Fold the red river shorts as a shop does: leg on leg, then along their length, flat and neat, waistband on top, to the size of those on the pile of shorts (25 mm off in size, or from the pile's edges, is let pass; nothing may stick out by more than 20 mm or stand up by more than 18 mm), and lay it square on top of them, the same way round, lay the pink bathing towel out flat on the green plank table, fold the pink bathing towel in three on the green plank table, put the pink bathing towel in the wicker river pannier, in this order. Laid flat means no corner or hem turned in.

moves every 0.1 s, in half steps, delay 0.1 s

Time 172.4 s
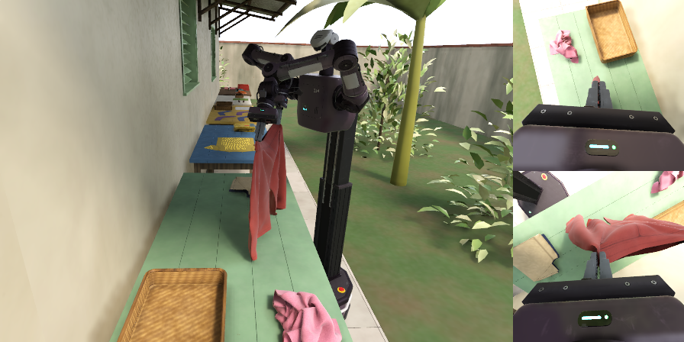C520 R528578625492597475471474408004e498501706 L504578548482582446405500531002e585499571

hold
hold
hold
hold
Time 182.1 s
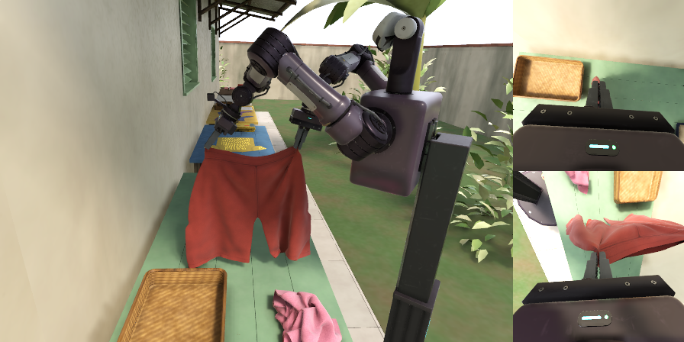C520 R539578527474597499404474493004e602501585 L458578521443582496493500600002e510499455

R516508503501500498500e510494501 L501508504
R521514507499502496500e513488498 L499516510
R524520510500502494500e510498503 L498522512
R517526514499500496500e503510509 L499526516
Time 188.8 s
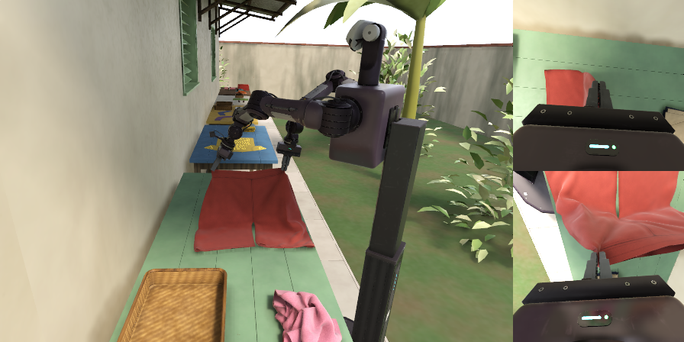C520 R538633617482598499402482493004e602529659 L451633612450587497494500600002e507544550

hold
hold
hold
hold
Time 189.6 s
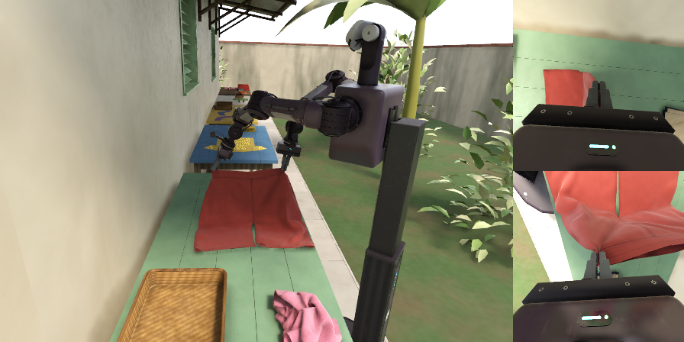C520 R538634618482598498402482493004e602529659 L451634613450587496494500600002e507545550

R501534496e498538499 L502534494e504544506
R501542496e496544499 L502542494e506550506
R503552497e496552501 L502552494e508558509
R501546498e496546501 L501546496e508554509
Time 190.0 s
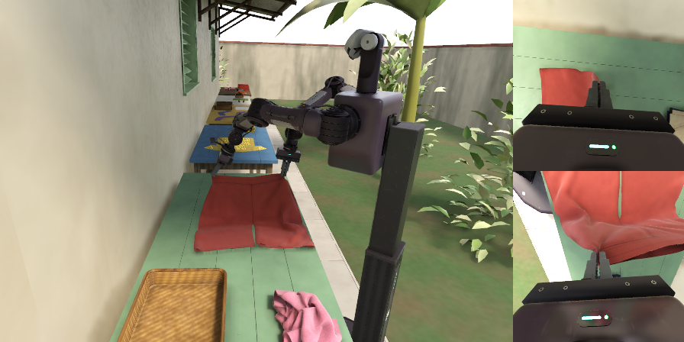C520 R538642618482598498402482493004e602538659 L451642613450587496494501600002e507553550

R501538498e496540499 L503538497e506546506
R503536499e498540499 L503536497e506546506
R503538497e498540499 L501538496e506548506
R501538496e496542499 L502540494e506548506
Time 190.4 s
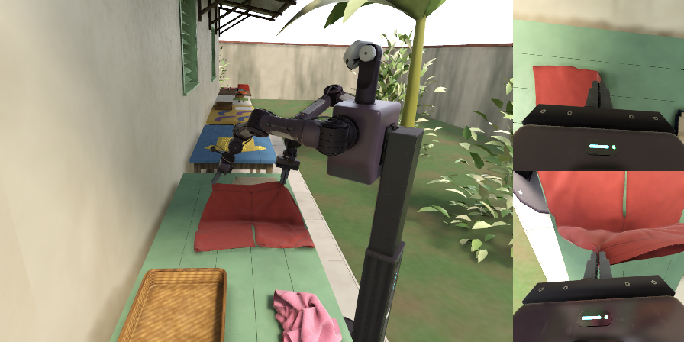C520 R538652619483598498402482493004e601547659 L451652613450587496494500600002e507563550

R501536496e498540499 L501536496e504546506
R501540498e498542499 L501538496e504548506
R503542499e498544499 L501540496e504550506
R503542499e498546499 L501542496e506550506
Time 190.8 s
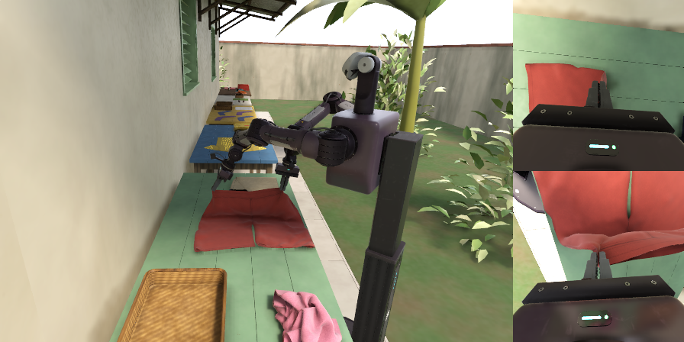C520 R538661618482598498402482493004e601556659 L451661613450587496494500600002e507572550

R501540498e498546499 L501540496e504550506
R501542496e496546499 L503540497e504550506
R503542497e498544499 L502542494e504552506
R503540497e498544499 L501540496e504550506
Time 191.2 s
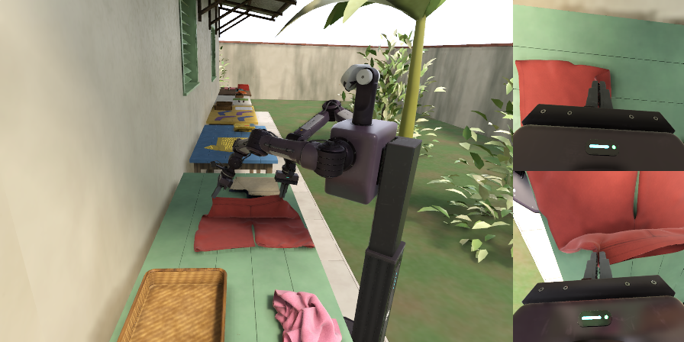C520 R538671619482598498402482493004e601566659 L451671613450587496494500600002e507582550

R501534498e500540500 L501534496e504546506
R501524498e500532500 L501524496e503536503
R501512498e498520499 L501512496
Re496508499
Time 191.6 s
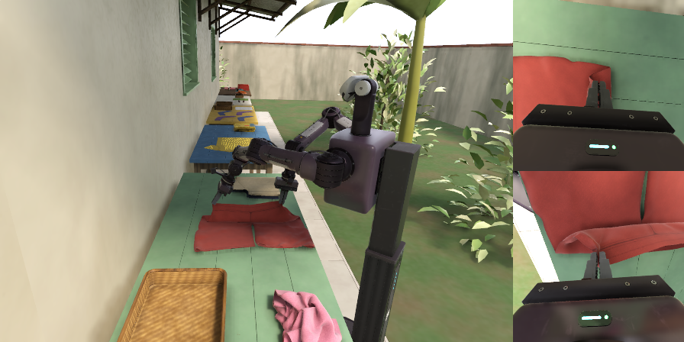C520 R538679618482598498402482493004e602575659 L451679613450587496494500600002e507590550

hold
hold
R503500499
hold
B502497500
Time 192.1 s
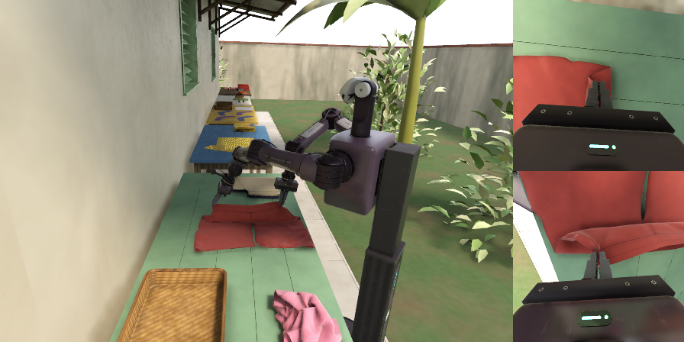C520 R538679618482598498402482493004e602575659 L451679613450587496494500600002e507591550

B509489500
B518478500
B526468501
B532461501
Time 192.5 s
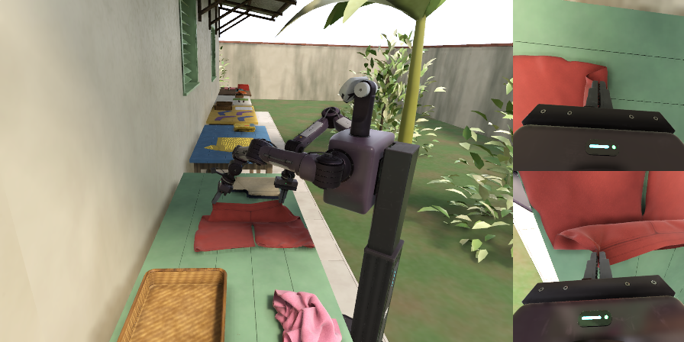C520 R537679623482598499402482493004e601576665 L451679618450587497494500600002e507591557

B534458500
L503498497 B532460500
B527466501
B520476501
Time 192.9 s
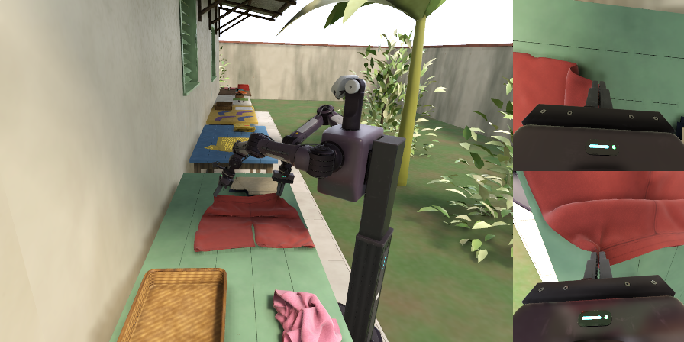C520 R536680649483598498402483493004e600576688 L450680643450587496493501600002e506591579

B510488500
hold
hold
hold
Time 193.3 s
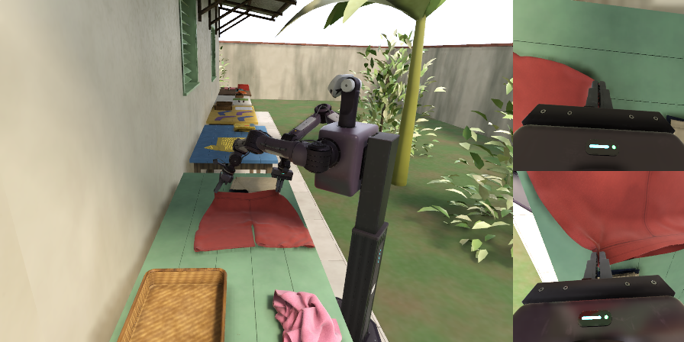C520 R536680657482598498402482493004e600575697 L449680651450587496493501600002e504590587

hold
hold
hold
hold
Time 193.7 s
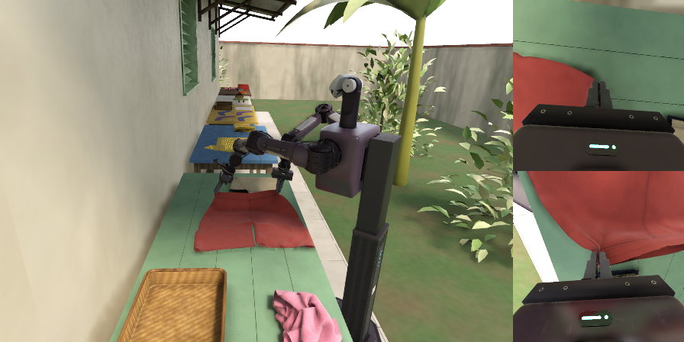C520 R536679656483598498402482493004e600576697 L450680650450587496493500600002e505591588

hold
hold
hold
hold
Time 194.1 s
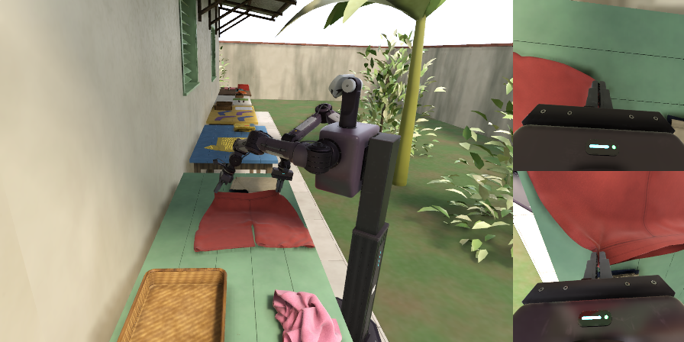C520 R536679656482598498402482493004e600576697 L450679650450587496493500600002e505591588

hold
hold
hold
B501498500
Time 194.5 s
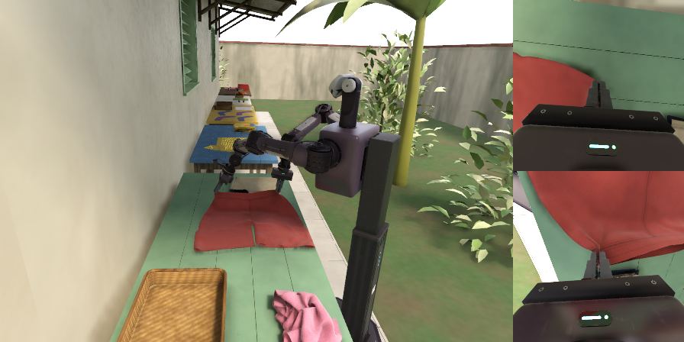C520 R536679656482598498402482493004e600576697 L450680651450587496493501600002e505591588

B508491500
L503498499 B516481500
B520476499
B516480499
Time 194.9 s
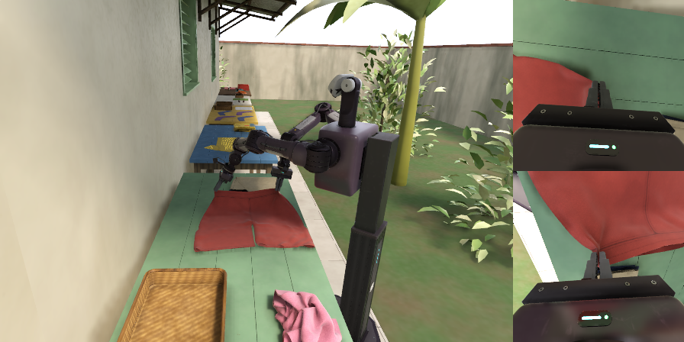C520 R535679662483598499402483493004e599576702 L449679657450587497493500600002e505591593

B507490499
R504492487
hold
hold
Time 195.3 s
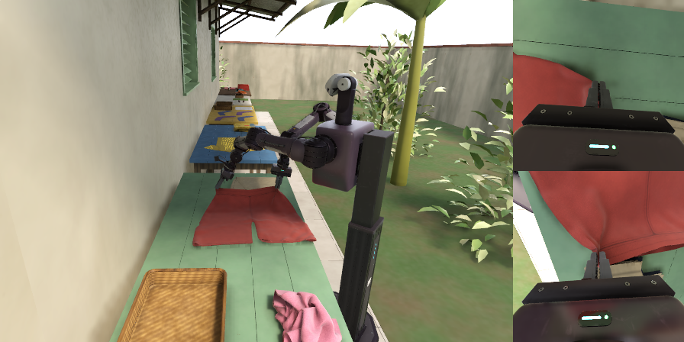C520 R536679669482598498402482493004e600575709 L450679664450587496494501600002e504590600

hold
hold
hold
hold
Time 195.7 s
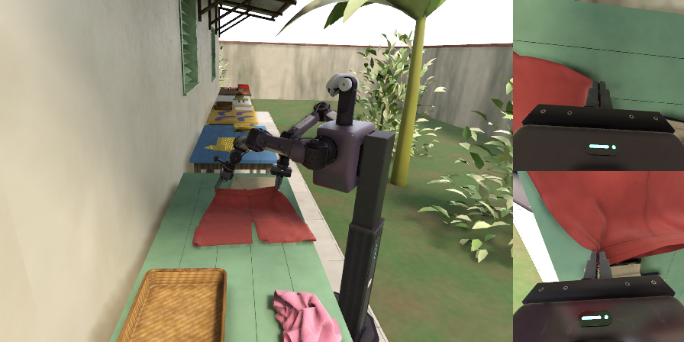C520 R535680668483598498402483493004e600576709 L449680663450587496494501600002e505591600

hold
hold
L501498496
R500502500 L503504499
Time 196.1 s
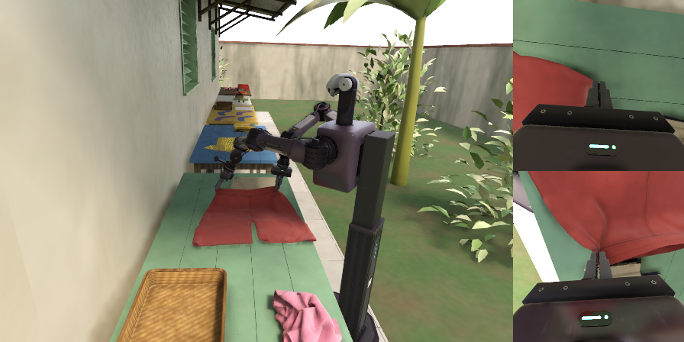C520 R536679668482598498402482493004e600575709 L449679663450587496494500600002e505591600

R502516501e498518499 L503516499e504524506
R503532499e498536499 L501532496e504540506
R501544496e496546499 L501544496e504550506
R501550496e494550500 L501548496e506554506
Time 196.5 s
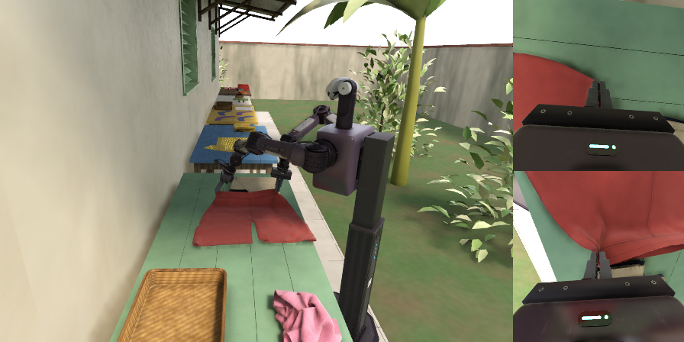C520 R536685668482598498402482493004e600579709 L450685663450587496494501600002e505595600

R501542498e496542501 L501542496e506548506
R501530498e498534499 L501532496e506540506
R501528496e498534499 L501528496e504538506
R501526496e501532498 L501524496e503536503
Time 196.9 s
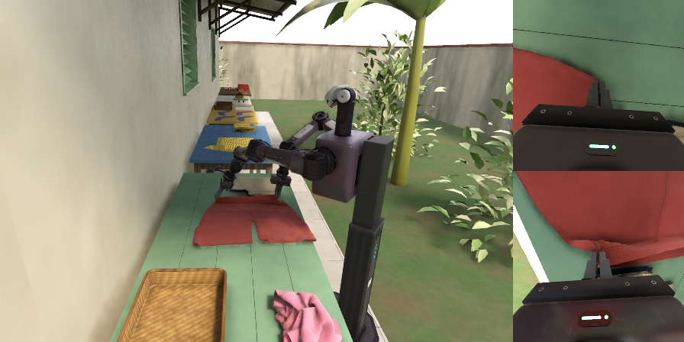C520 R536694668483598498402482493004e599589709 L450694663450587496494501600002e505604600

Re501522498 L501512496e503526503
hold
R503498499
hold
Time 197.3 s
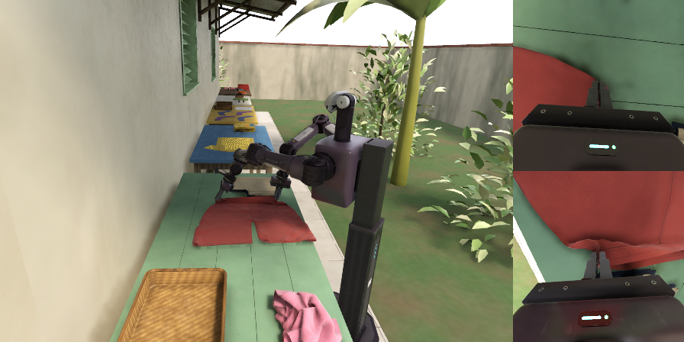C520 R536696668482598498402482493004e600593709 L450697663450587496494500600002e505608600

hold
hold
hold
Re496500499 Le499524497
Le494534492
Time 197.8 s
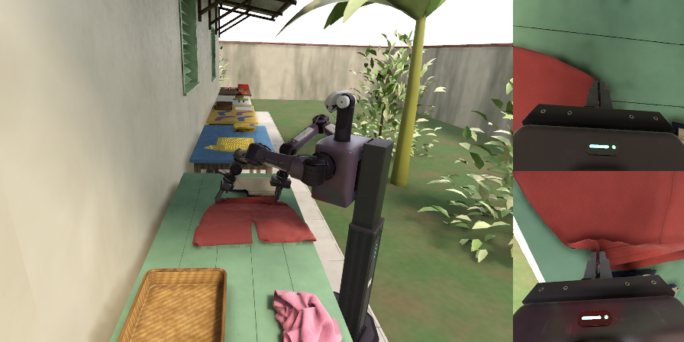C520 R536697668482598498402482493004e600593709 L450697663450587497494500600002e505608600

Le497536495
L501500496e499536496
Le497536491
Le500534494
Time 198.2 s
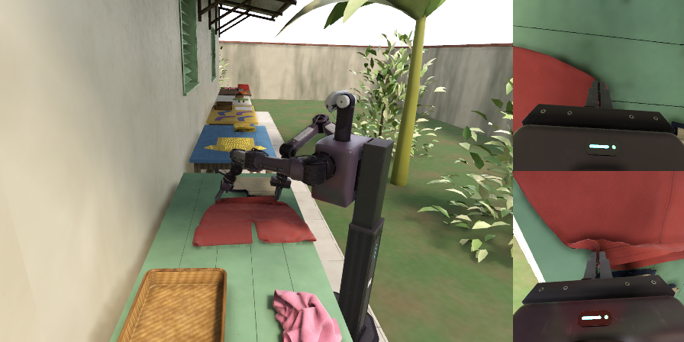C520 R536696668482598498402482493004e600593709 L450697663450587496494500600002e503615597

Le503534497
Le503530497
Le502530494
Le502534492
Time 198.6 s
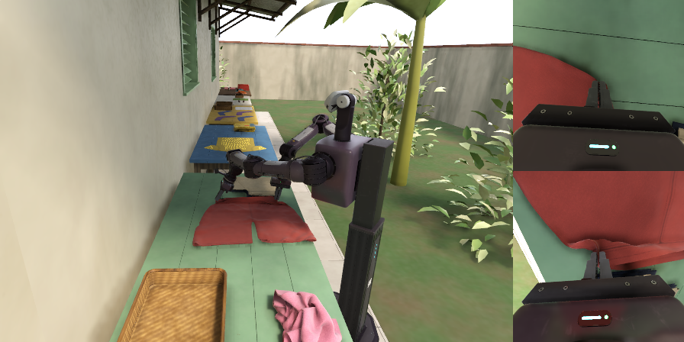C520 R536697668482598498402482493004e600593709 L450697663450587496494501600002e502622595

Le506538494
Le506534494
Le506532494
Le508534494
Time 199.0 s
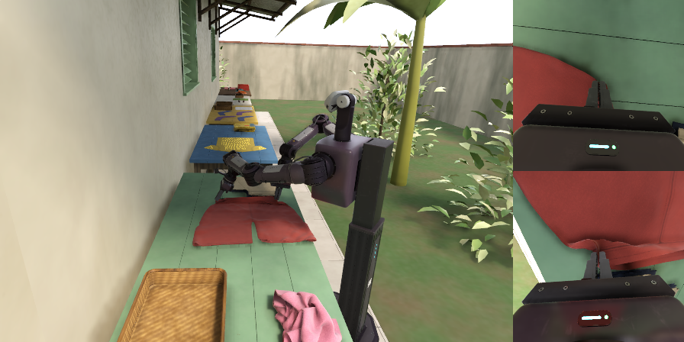C520 R536697668482598498402482493004e600593709 L450697663450587496494500600002e502630592

Le509534492
Le511534493
Le511536491
Le514538490
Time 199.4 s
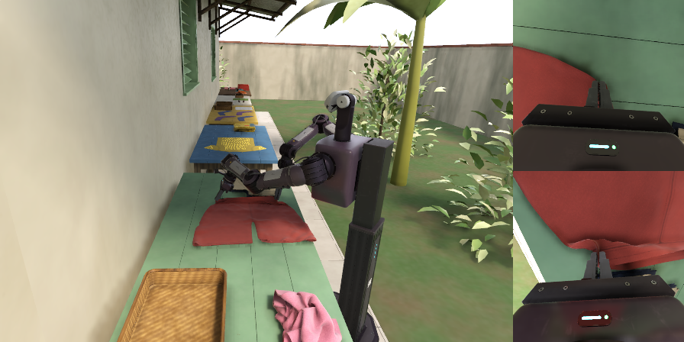C520 R536697668482598498402482493004e600593709 L450697663450587496494501600002e504637590

Le514534490
Le514532490
Le513526494
R501502498501500496500 L501500498496500499500
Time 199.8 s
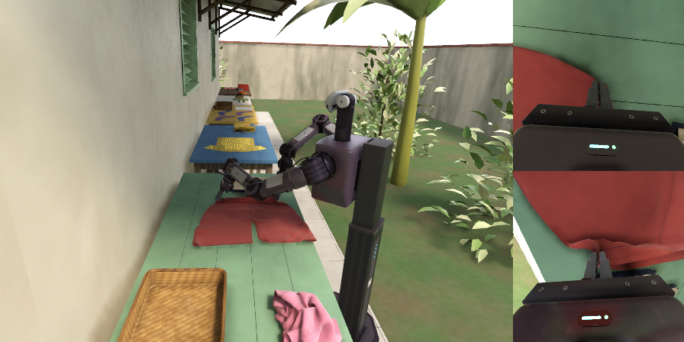C520 R536697668482598498402482493004e600593709 L450697663451587496493501600002e507646587

R501504498500500494500 L501504498492500498500
R501508498499500489500 L498506499489500496500
R503510497501502485500 L497508501485500493500
R503510497503502484500 L498510499484500493500
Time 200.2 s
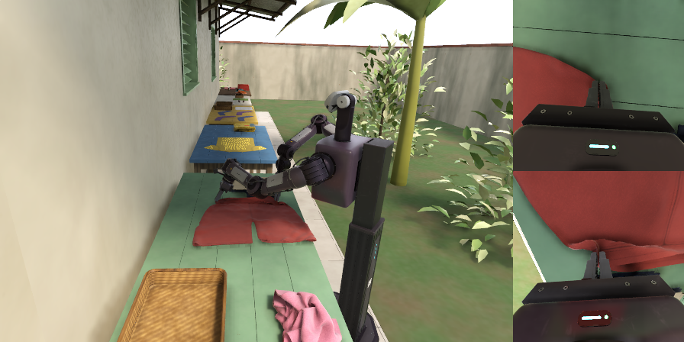C520 R535698668489599498401488493004e597593708 L449698663453588490494508599002e508645590

R501508498503500484500 L499510497484500493500
R501506498500500487500 L501506498487500494500
R503504497501502492500 L501502498490500497500
L501502496
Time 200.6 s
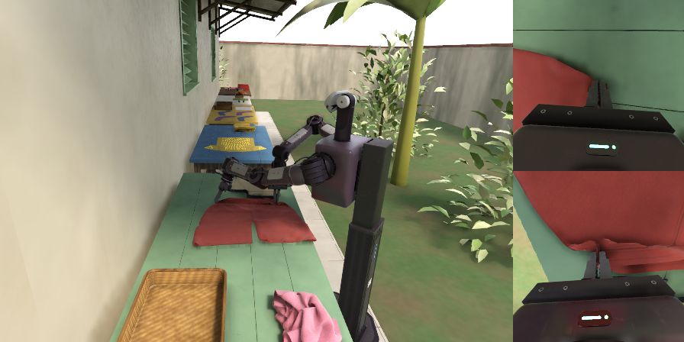C520 R535700668498600499400498494004e590594704 L449700664458589480494519598002e511636599

R503502499501500498500
L502502494500500500500
hold
hold
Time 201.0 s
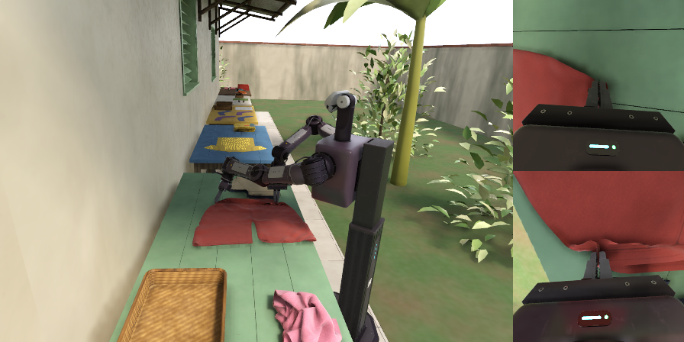C520 R535700668499600500400499494004e589594704 L449700664459589478494521598002e512634601

hold
L501500496500500500510
L501500496500500500522
L501498496
L501498496502500501534
